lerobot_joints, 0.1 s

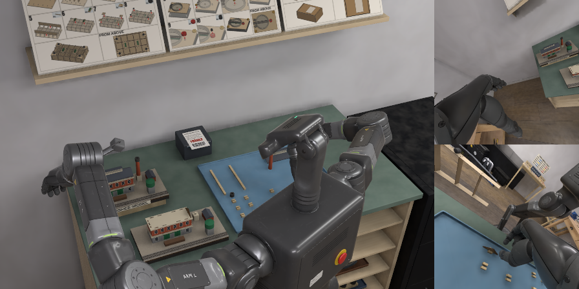R joints 78 74 -103 90 112 -97 -143, 272 -435 72, -5 3 -100, -91 41 5, 5, tips 15 32 125, 16 62 125, 7 44 74, -10 40 66, -21 39 59. L joints 5 119 25 101 112 -76 23, 381 394 502, 0 0 -100, -100 0 0, 96, tips 15 12 123, 21 -106 124, 4 -106 125, -13 -107 122, -28 -104 102. Torso joints 395. Base. Camera -587 888 1454, 56 -57 -60, -71 -71 1
{"right_j1.pos": 77.6, "right_j2.pos": 74.2, "right_j3.pos": -102.8, "right_j4.pos": 90.1, "right_j5.pos": 112.2, "right_j6.pos": -96.5, "right_j7.pos": -142.8, "right_grip.pos": 5, "right_thumb_x.pos": 14.8, "right_thumb_y.pos": 32.4, "right_thumb_z.pos": 124.7, "right_index_x.pos": 15.9, "right_index_y.pos": 61.7, "right_index_z.pos": 125.1, "right_middle_x.pos": 6.7, "right_middle_y.pos": 43.6, "right_middle_z.pos": 73.8, "right_ring_x.pos": -10.1, "right_ring_y.pos": 40.2, "right_ring_z.pos": 66.1, "right_little_x.pos": -21.4, "right_little_y.pos": 39.4, "right_little_z.pos": 59.4, "left_j1.pos": 5.0, "left_j2.pos": 118.8, "left_j3.pos": 24.8, "left_j4.pos": 101.4, "left_j5.pos": 112.4, "left_j6.pos": -75.9, "left_j7.pos": 22.6, "left_grip.pos": 100, "left_thumb_x.pos": 15.0, "left_thumb_y.pos": 12.0, "left_thumb_z.pos": 123.1, "left_index_x.pos": 21.1, "left_index_y.pos": -105.6, "left_index_z.pos": 124.2, "left_middle_x.pos": 4.0, "left_middle_y.pos": -106.2, "left_middle_z.pos": 125.3, "left_ring_x.pos": -12.6, "left_ring_y.pos": -106.9, "left_ring_z.pos": 121.5, "left_little_x.pos": -28.1, "left_little_y.pos": -104.4, "left_little_z.pos": 102.2, "t1.pos": 394.8, "forward.pos": 0.0, "left.pos": 0.0, "turn_left.pos": 0.0}

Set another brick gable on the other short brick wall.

{"right_j1.pos": 76.3, "right_j2.pos": 73.5, "right_j3.pos": -103.3, "right_j4.pos": 89.1, "right_j5.pos": 110.8, "right_j6.pos": -95.8, "right_j7.pos": -144.7, "right_grip.pos": 5, "right_thumb_x.pos": 14.9, "right_thumb_y.pos": 32.5, "right_thumb_z.pos": 124.7, "right_index_x.pos": 15.9, "right_index_y.pos": 61.6, "right_index_z.pos": 125.0, "right_middle_x.pos": 6.6, "right_middle_y.pos": 43.6, "right_middle_z.pos": 74.0, "right_ring_x.pos": -10.1, "right_ring_y.pos": 40.2, "right_ring_z.pos": 66.1, "right_little_x.pos": -21.2, "right_little_y.pos": 39.3, "right_little_z.pos": 59.0, "left_j1.pos": 5.0, "left_j2.pos": 118.8, "left_j3.pos": 24.8, "left_j4.pos": 101.4, "left_j5.pos": 112.4, "left_j6.pos": -75.9, "left_j7.pos": 22.6, "left_grip.pos": 100, "left_thumb_x.pos": 15.0, "left_thumb_y.pos": 12.0, "left_thumb_z.pos": 123.1, "left_index_x.pos": 21.1, "left_index_y.pos": -105.6, "left_index_z.pos": 124.2, "left_middle_x.pos": 4.0, "left_middle_y.pos": -106.2, "left_middle_z.pos": 125.3, "left_ring_x.pos": -12.6, "left_ring_y.pos": -106.9, "left_ring_z.pos": 121.5, "left_little_x.pos": -28.2, "left_little_y.pos": -104.3, "left_little_z.pos": 102.2, "t1.pos": 394.8, "forward.pos": 0.0, "left.pos": 0.0, "turn_left.pos": 0.0}
